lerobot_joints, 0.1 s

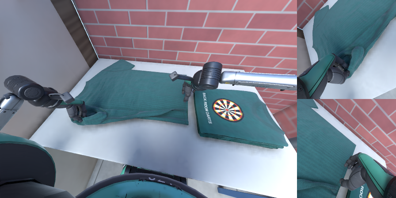R joints 103 47 -108 119 -127 69 -97, 483 -105 874, -8 1 -100, 100 -1 -8, 41, tips 15 19 124, 21 74 125, 4 75 125, -13 75 121, -28 77 109. L joints -31 49 39 140 60 -98 18, 275 362 866, -42 0 -91, -91 0 42, 0, tips 17 -49 121, 21 -60 127, 4 -52 124, -12 -49 122, -28 -51 109. Torso joints 230. Base. Head 10 45. Camera 139 14 1273, 59 12 -80, 17 -98 -2
{"right_j1.pos": 103.0, "right_j2.pos": 46.7, "right_j3.pos": -107.5, "right_j4.pos": 119.3, "right_j5.pos": -126.9, "right_j6.pos": 69.0, "right_j7.pos": -96.7, "right_grip.pos": 42, "right_thumb_x.pos": 14.9, "right_thumb_y.pos": 18.9, "right_thumb_z.pos": 124.4, "right_index_x.pos": 20.9, "right_index_y.pos": 74.1, "right_index_z.pos": 125.4, "right_middle_x.pos": 3.8, "right_middle_y.pos": 74.9, "right_middle_z.pos": 125.3, "right_ring_x.pos": -12.7, "right_ring_y.pos": 74.8, "right_ring_z.pos": 121.1, "right_little_x.pos": -27.7, "right_little_y.pos": 76.6, "right_little_z.pos": 109.2, "left_j1.pos": -30.5, "left_j2.pos": 48.6, "left_j3.pos": 39.4, "left_j4.pos": 139.9, "left_j5.pos": 59.9, "left_j6.pos": -97.6, "left_j7.pos": 17.7, "left_grip.pos": 0, "left_thumb_x.pos": 16.9, "left_thumb_y.pos": -48.9, "left_thumb_z.pos": 120.7, "left_index_x.pos": 21.5, "left_index_y.pos": -60.4, "left_index_z.pos": 127.0, "left_middle_x.pos": 3.5, "left_middle_y.pos": -51.9, "left_middle_z.pos": 123.5, "left_ring_x.pos": -12.2, "left_ring_y.pos": -48.8, "left_ring_z.pos": 121.9, "left_little_x.pos": -28.0, "left_little_y.pos": -50.6, "left_little_z.pos": 109.0, "t1.pos": 230.3, "forward.pos": 0.0, "left.pos": 0.0, "turn_left.pos": 0.0, "pan.pos": 10.0, "tilt.pos": 44.9}

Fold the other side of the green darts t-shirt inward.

{"right_j1.pos": 103.0, "right_j2.pos": 46.8, "right_j3.pos": -107.5, "right_j4.pos": 119.3, "right_j5.pos": -126.9, "right_j6.pos": 69.1, "right_j7.pos": -96.7, "right_grip.pos": 43, "right_thumb_x.pos": 15.0, "right_thumb_y.pos": 18.2, "right_thumb_z.pos": 124.5, "right_index_x.pos": 20.9, "right_index_y.pos": 74.1, "right_index_z.pos": 125.4, "right_middle_x.pos": 3.7, "right_middle_y.pos": 75.0, "right_middle_z.pos": 125.5, "right_ring_x.pos": -12.8, "right_ring_y.pos": 74.8, "right_ring_z.pos": 121.1, "right_little_x.pos": -27.6, "right_little_y.pos": 76.6, "right_little_z.pos": 109.2, "left_j1.pos": -31.9, "left_j2.pos": 47.4, "left_j3.pos": 39.3, "left_j4.pos": 140.2, "left_j5.pos": 58.7, "left_j6.pos": -96.7, "left_j7.pos": 16.9, "left_grip.pos": 0, "left_thumb_x.pos": 20.8, "left_thumb_y.pos": -80.0, "left_thumb_z.pos": 100.1, "left_index_x.pos": 19.4, "left_index_y.pos": -30.1, "left_index_z.pos": 112.5, "left_middle_x.pos": 5.0, "left_middle_y.pos": -43.9, "left_middle_z.pos": 119.2, "left_ring_x.pos": -12.2, "left_ring_y.pos": -49.1, "left_ring_z.pos": 121.9, "left_little_x.pos": -27.9, "left_little_y.pos": -50.6, "left_little_z.pos": 109.0, "t1.pos": 230.3, "forward.pos": -0.1, "left.pos": 0.0, "turn_left.pos": 0.0, "pan.pos": 10.0, "tilt.pos": 44.9}
